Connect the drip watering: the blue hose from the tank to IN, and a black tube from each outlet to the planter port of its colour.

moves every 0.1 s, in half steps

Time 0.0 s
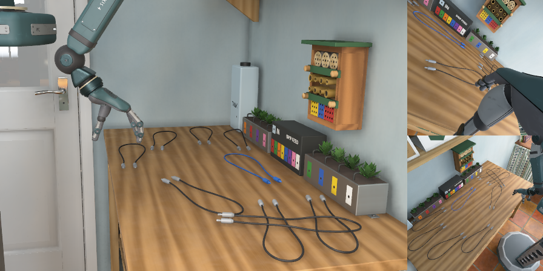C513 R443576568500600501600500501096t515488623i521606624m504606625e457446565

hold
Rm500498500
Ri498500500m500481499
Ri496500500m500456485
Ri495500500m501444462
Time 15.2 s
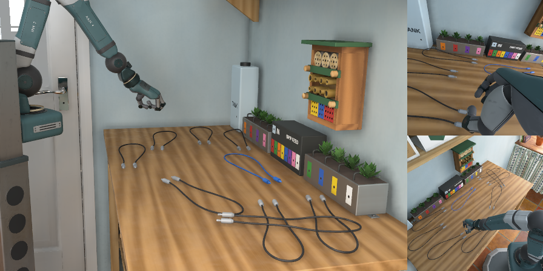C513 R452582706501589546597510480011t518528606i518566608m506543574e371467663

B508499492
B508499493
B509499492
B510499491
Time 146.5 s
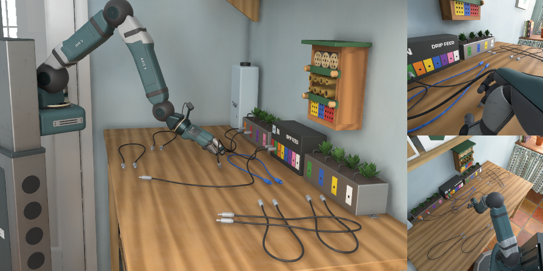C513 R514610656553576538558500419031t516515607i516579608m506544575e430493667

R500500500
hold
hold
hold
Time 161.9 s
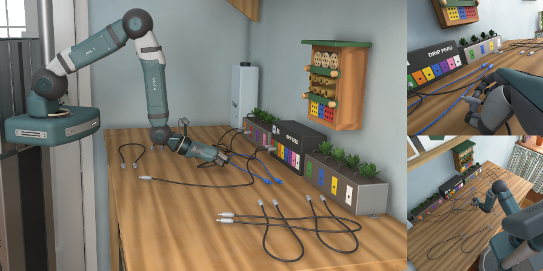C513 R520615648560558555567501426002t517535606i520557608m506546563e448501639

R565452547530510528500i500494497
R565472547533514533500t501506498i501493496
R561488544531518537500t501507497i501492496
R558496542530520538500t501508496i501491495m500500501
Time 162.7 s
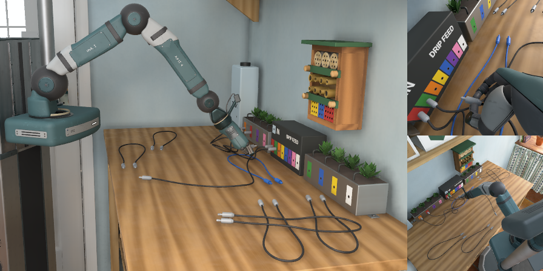C513 R545608666548558565532558425001t516535606i518557608m507546563e447500647

R561518533512518523500i502490494
R559522524506512515500
R553522516
R544520510501500502500
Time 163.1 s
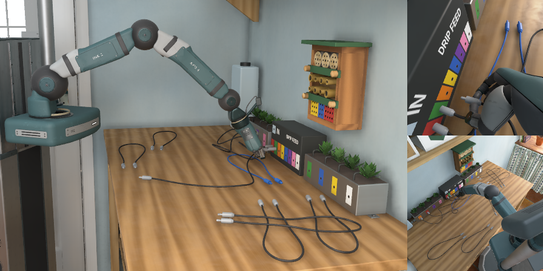C513 R556612672547561564517565426001t517535606i518557608m507546563e453512650

R526512506
R508504501t502507497i502493496
Rt501504498i501495497m500500499
hold
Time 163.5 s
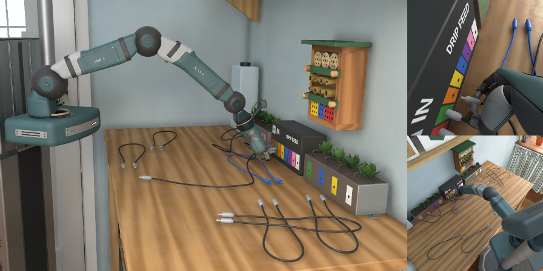C513 R560614673547561564517565426002t517535606i519557609m507546563e455516651

hold
hold
hold
R507498503504504492500
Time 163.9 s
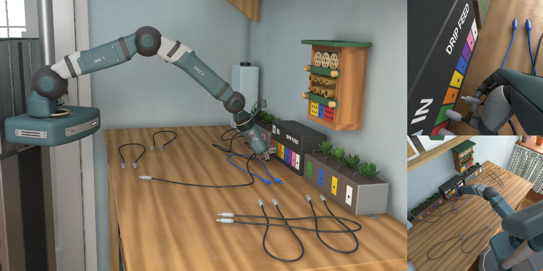C513 R560614673547561564517565426002t517535606i518557609m507546562e455516651

R515496507508508484500
R515496507508508487500
R512498503
R511500502
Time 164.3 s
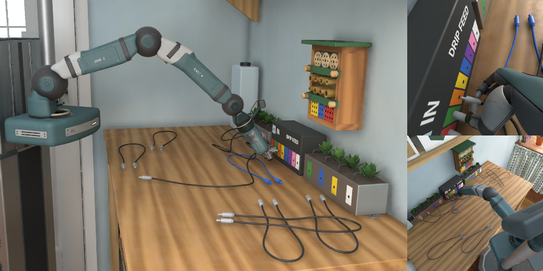C513 R563613674554554564519567428002t517535606i518557609m507546562e455516651

R511500502
R510498503
R510496503
Ri501494497m500500501
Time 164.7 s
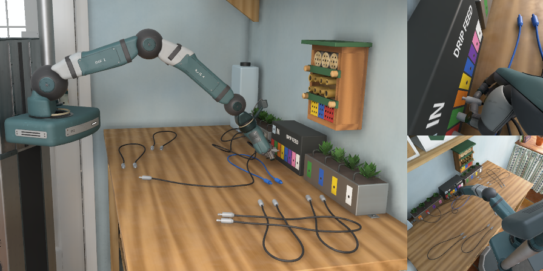C513 R565613674554554564519567428002t517535605i518558608m507546562e456518651

Rt502506498i502493496
Rt502507498i502492496
Rt502508497i502491495
Rt502509496i501489494
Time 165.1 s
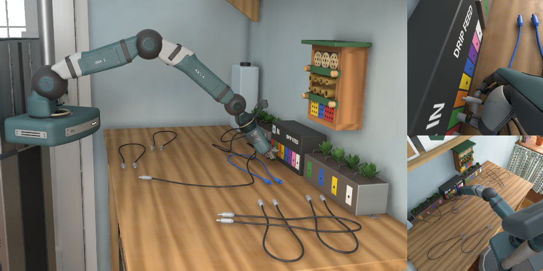C513 R565613674554554564518567428002t517535605i519558608m507546563e456518651

Rt503517491i503482489m500499501
Rt505524484i506476481
Rt505525484i506475481
R505496504i506475480
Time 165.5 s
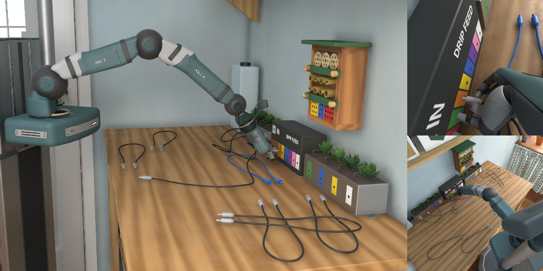C513 R565613674554554564518567428000t516536605i518558608m507545563e456518651

Rm500500499
R507496503t505525483
hold
hold
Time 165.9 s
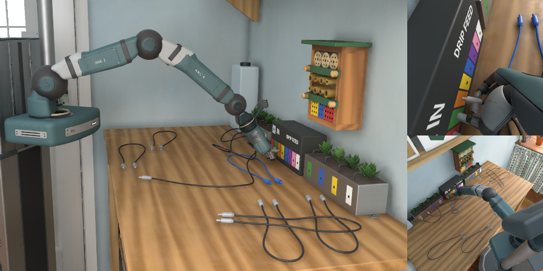C513 R565613674554554564518567428000t516537605i518558608m507545563e456518651

R509494506
R513492508
R520490510
R524490512
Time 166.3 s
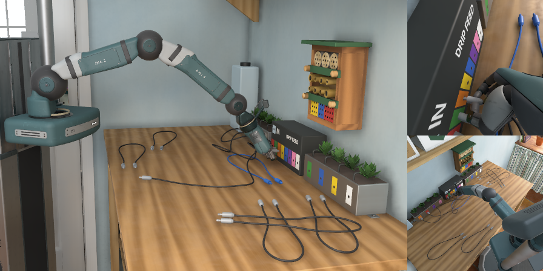C513 R566613675554554564518567428000t515537605i518558609m507545563e457519651

R524488512
R525486511
hold
hold
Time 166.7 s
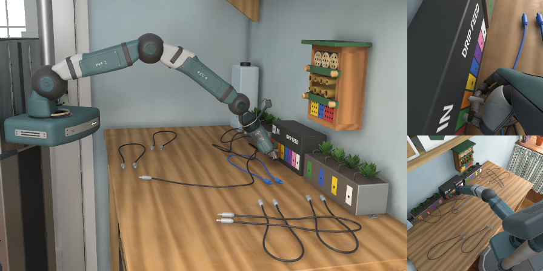C513 R568613675554554564517568428000t514538604i518559609m507545562e457521652

hold
R518488512
R519486513500498497500
hold
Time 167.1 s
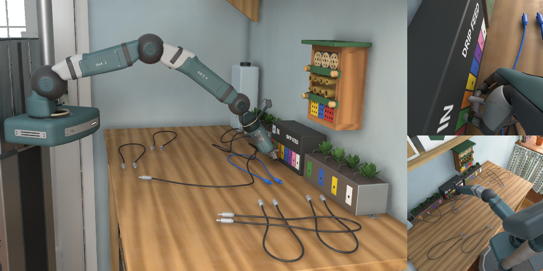C513 R568613675554554564517568429000t514538604i518559609m507545562e457522652

R519486513
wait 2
R523484515
R526484519
hold
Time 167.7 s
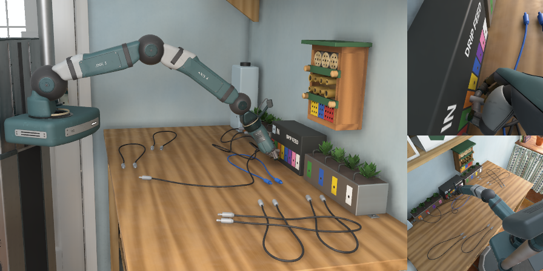C513 R569613676554554565517568429000t515539603i518560609m507545562e458523652

hold
R511488509
R505494504
R500496500
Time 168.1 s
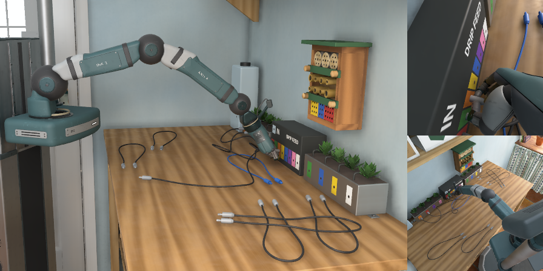C513 R569613676554554565517568429000t515539604i518560609m507545562e457522652

R496498498499498498500
R496498498
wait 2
R499498498t505522485
Rt503513493i504482488m499500503
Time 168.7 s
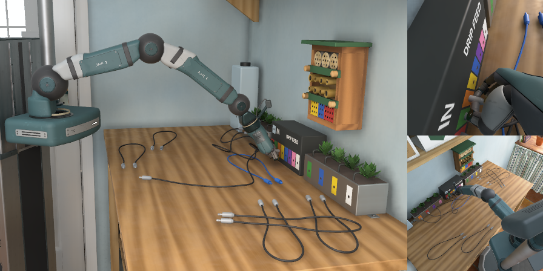C513 R568614676554554565518567428000t516539604i518559609m507545562e457521652

Rt500495503i500502498m499499506
Rt499479504i498518500m499499511
R498498501t499476504i498521500
Rt498478501i497521500m500501509
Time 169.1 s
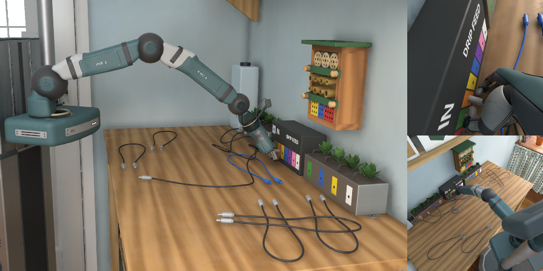C513 R568613676554554565519567428012t516528608i517568609m506543569e457521652

Rt500490500i499508500m500501505
Rt500498499i499501500m500501506
Ri500498500m500501506
Rt500501500
Ri500499500
Rm500502505
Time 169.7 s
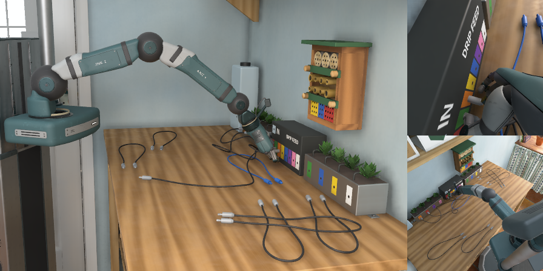C513 R568613675554554565519567428032t516514608i516580609m506542574e457520652

R500504500
R490494490500502500500
R476482480m499502503
R459468478500502500500
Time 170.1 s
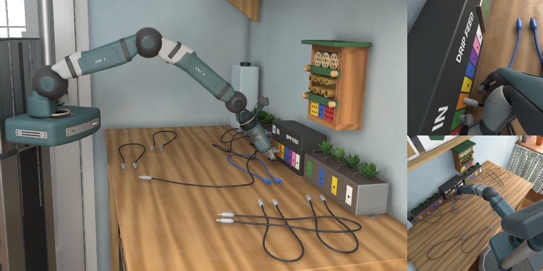C513 R566611673554554564518567428033t516514608i516579609m506544579e456517651

R446460480m500500497
R442458485500502500500m500499496
R442460488
R450466489m500499498
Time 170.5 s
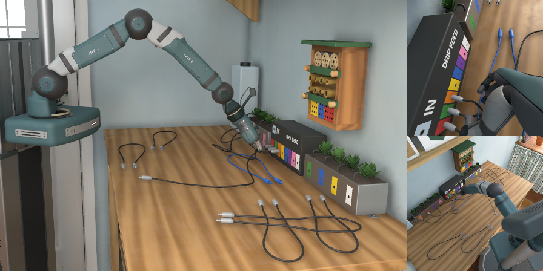C513 R553602669556554563517567428032t515514608i516579609m506544575e448502649

R460474492
R478484496
R492494499
hold
hold
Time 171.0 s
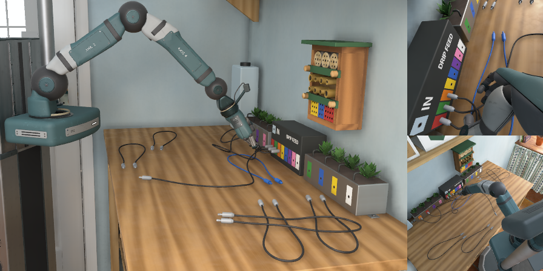C513 R549599668556554563517567428032t515514608i516579609m506543574e444497648

R497502502492488499500t501505498i501494499
R491502504485476496500t501507499i500497499
R486502508477464495500t501512498i502489497m500500498
R483502507471456494500t501505499i501495499m501500500
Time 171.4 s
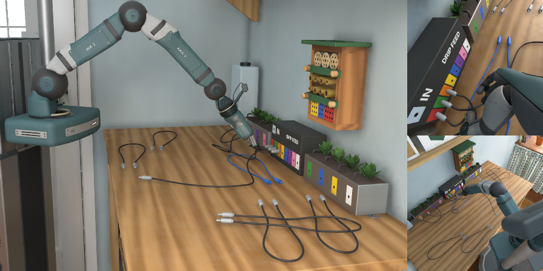C513 R547600669547559566530559425023t516521607i516574608m506543574e444496648

R481502508467452492500i500495500m500500501
R481504508467450492500i500498501m500500501
R481504511466448490500
R481504511464448491500t500502500
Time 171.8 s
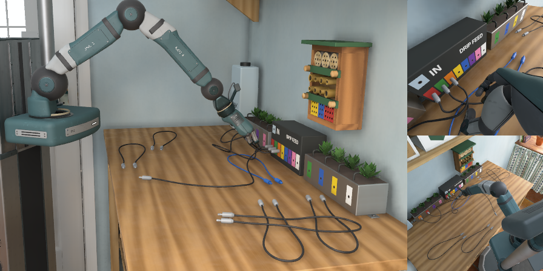C513 R542601671527573563559539429018t517523606i517569608m506543574e443495648

R481504511465450493500t500508498i501491497m500500498
R482504513465450493500t500502500i500499500m500501500
R482504513466450490500i500501500m500500501
R479504512466450490500m500500501
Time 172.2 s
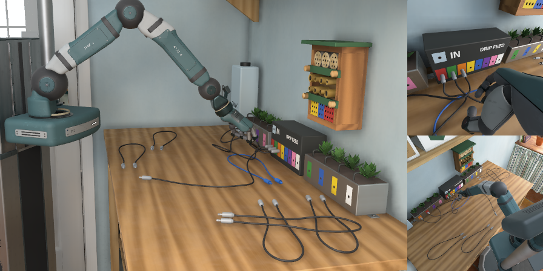C513 R538602673511586550584519449013t517527606i517566607m506544574e442494649

R478506514464450491500
R474512516464450491500
R467522519467450492500
R460534524470456492500
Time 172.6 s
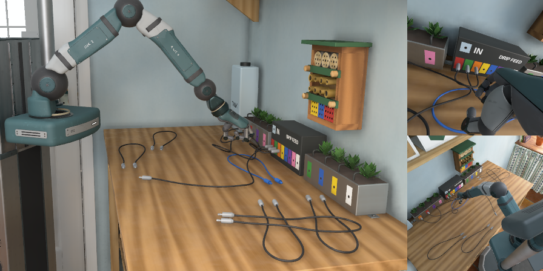C513 R532605675503596529598503479016t517526606i517568607m506544574e440493651

R459548525481470494500
R464558521493486497500
R478556514
R489548505
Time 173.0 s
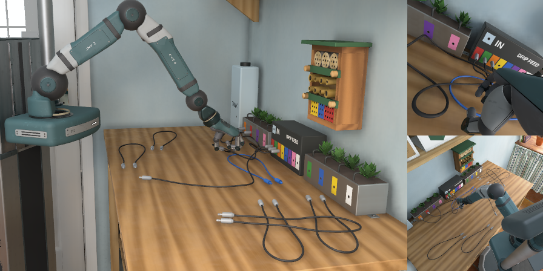C513 R525616678502598522600500494016t517525606i517568607m506544574e443496654

R497540502500500500500
R500536500
R500522500
hold
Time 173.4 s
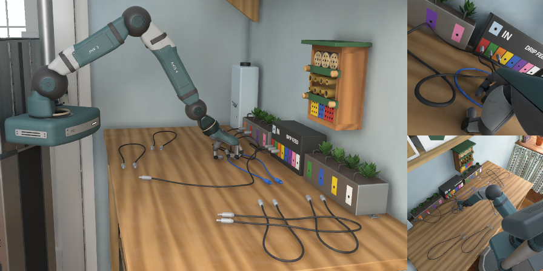C513 R524623678502598522600500494015t517526606i517568607m506544574e446500654

hold
Rt500504501i500495501
hold
hold
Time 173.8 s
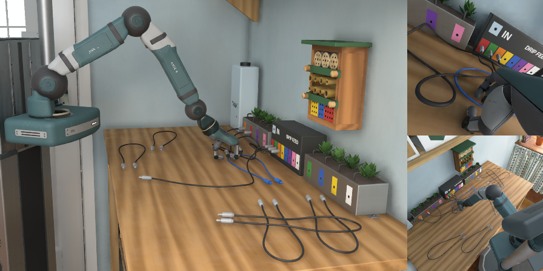C513 R524623679502598522600500494012t517528606i517565608m506543574e446500654

Ri501495500
Rt500502500i501494500
Rt500502500
Rt500503500i500495500
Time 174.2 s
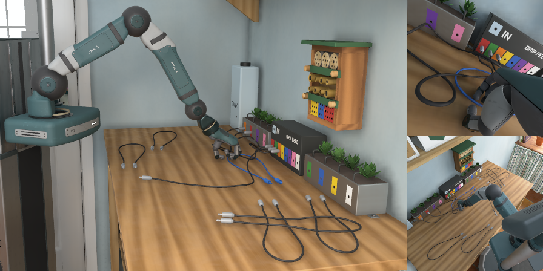C513 R524623679502598522600500494006t518530606i518559608m506543574e446500654

Rt500504500i500495500
Rt500504500i500495500
R500504500t500504500i501495500
Rt500504500i501495499
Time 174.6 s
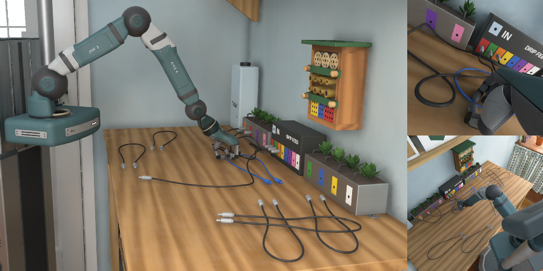C513 R524623679502598522600499494000t518534606i519554608m506543574e446500654

Ri501495499
Rt500498500i500496499
Ri500496499
Rt500501500i500499499
Rt500505499i501496498m500500498
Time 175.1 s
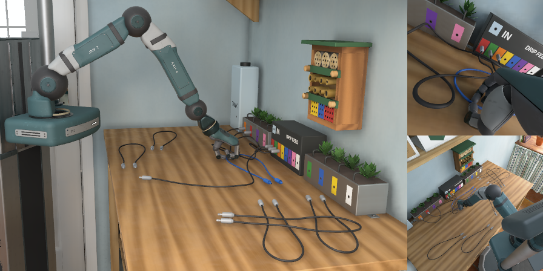C513 R524623679502598522600500494000t518535606i519551607m506543574e446500654

Rt500509497i501494496m500500497
Rt501509496i502492495m500500497
Rm500500497
Rm500500497
Rm500500497
Rm500500497
Rm500500497
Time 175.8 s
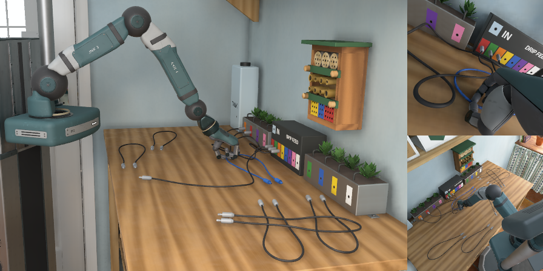C513 R524623679502598522600499494000t518536606i519551607m506544568e446500654

Rm500500497
R494502499m500500497
R476502500m500500497
R451502503500498500500m500501498
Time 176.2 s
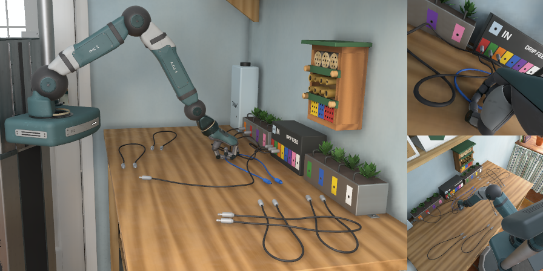C513 R523623679502598522600500494000t518536606i519551607m507544565e445499654

R431502507500496500500m500501498
R426500514501496502500t501509496
R425496522506498501500
R428492530507500500500
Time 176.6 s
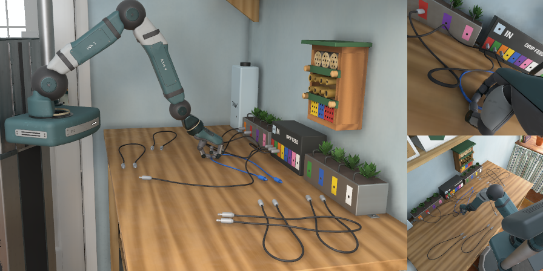C513 R508623681502597524600499496000t518536606i519551608m507545563e441494656

R434488538510500500500t501508497i502493496
R437484543513500501500t500505498i501495497
R439484546513500501500t500504499i500496498
R438484547513500501500
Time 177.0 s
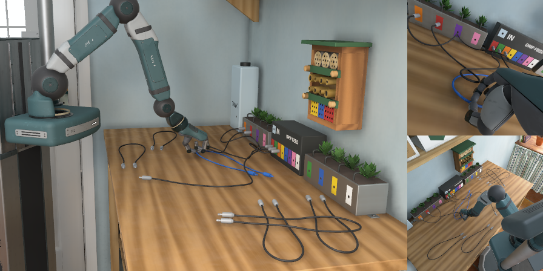C513 R495620689502595531600499496000t518536606i520551608m507545563e435489660

R438486547514500499500t500504498i500495497m500500501
R438488547513498501500
R438490547513496501500
R439492549510494500500
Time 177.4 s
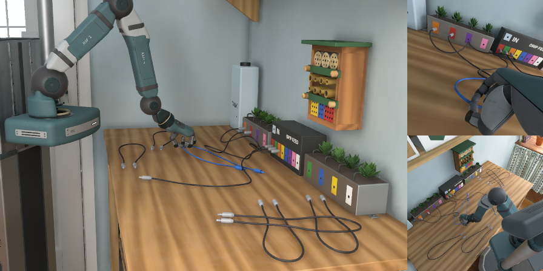C513 R484617698502592539600499496000t518536607i519551608m507545563e429486664

R439496549510492500500
R439498549510490500500
R437500550510490500500
R439500549510490500500
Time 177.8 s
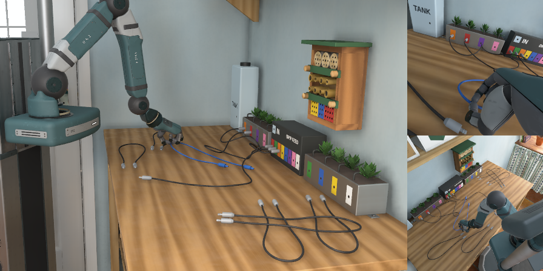C513 R470616709499589546600499503000t518536607i519551608m507545563e425486670

R439502549508488501500
R439502549508488501500
R437500550508488501500
R437500550511488502500
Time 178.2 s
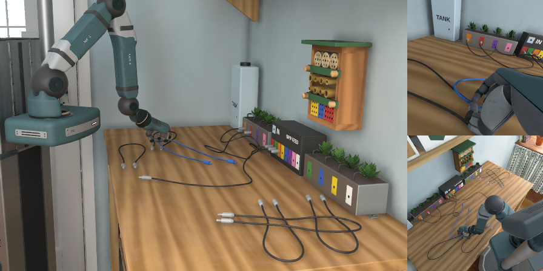C513 R458616718495586551599499511000t518536607i519551608m507545563e421486676

R436500548510488503500
R438500547508486501500t500505498
R439502549508486501500
R438508547507486503500
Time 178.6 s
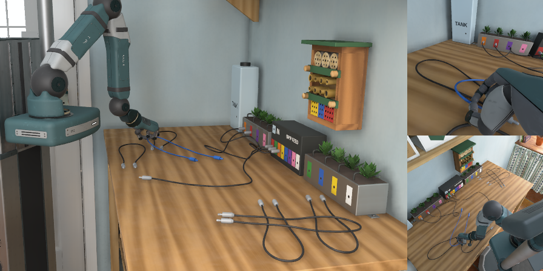C513 R445617728489583555598499521000t518536607i519551608m507545563e417488683

R438516547507486503500
R443522544504484502500
R451524538501486502500
R462522530501488502500
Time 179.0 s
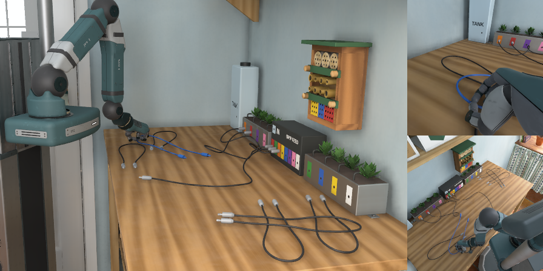C513 R433621737482581556595500531000t518536607i519551608m507545563e413492692

R477514516
R489506505
hold
hold
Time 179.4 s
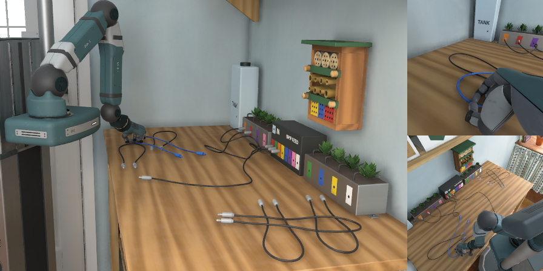C513 R430622739480581556594500533000t518536607i519551608m507545563e412494694

Rt500504498
Rt500498500i500503499m500500502
Rt499488501i498517500m500500504
Rt498481501i497525500m500499509
Ri497523500m500499505
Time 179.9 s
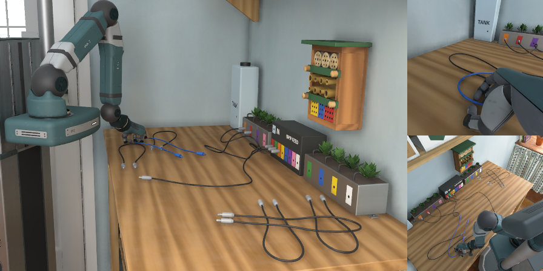C513 R430622739480581556594500533012t517527607i517565608m507544568e412494694

Rt497487501m500500506
Rt497491499i499506499m500500504
Ri499503499
Rt497495499i500501500
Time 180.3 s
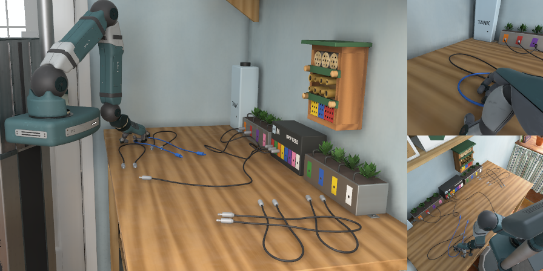C513 R430622739480581556594500533031t515515607i516579607m507544574e412494694

Rt499496499
R500500500t500497499
R499486498t500498499
R500470497
R500458497t501501499
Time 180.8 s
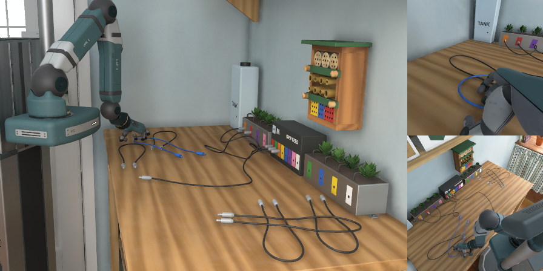C513 R430620739480581556594501533034t515513608i516579608m507544575e411491692

R500454500t501502499
R501458502
R500466500
R499480498t500501500
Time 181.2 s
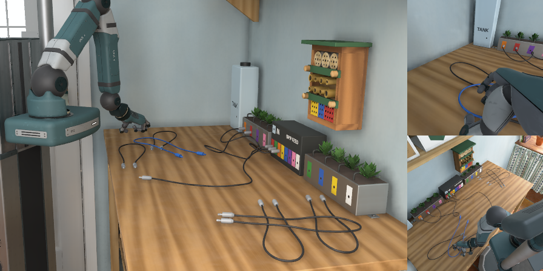C513 R430611739480581556594500533031t516515607i516579608m507544575e407483685

hold
hold
hold
hold
R506476508t501504499i501494500
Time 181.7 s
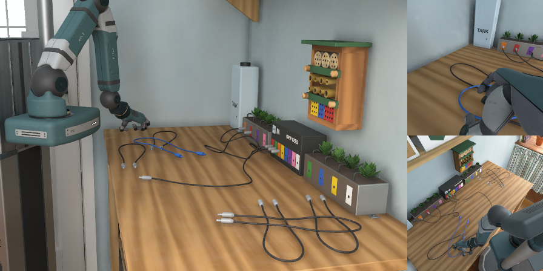C513 R430610739480581556594500533031t515516607i516579608m507544575e406483684

R515452514t502511499i502488500
R533440494499506498500t502512499i501488500
R550444467497514500500t500501499i500499499m500500499
R568458444496520501500t500502499i500499498m500500498
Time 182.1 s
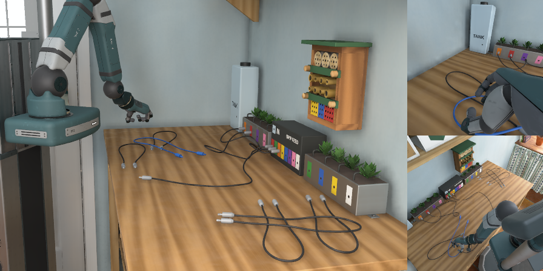C513 R437599738483581556596500529015t517526606i517568608m507544574e402475674

R579476431496526501500t500503500i500498500m499500500
R582486426497528502500t500497500i501495500m499500500
R584488422497528502500t500499501i500497501m500500501
R580488416496528501500t500501500i500499500
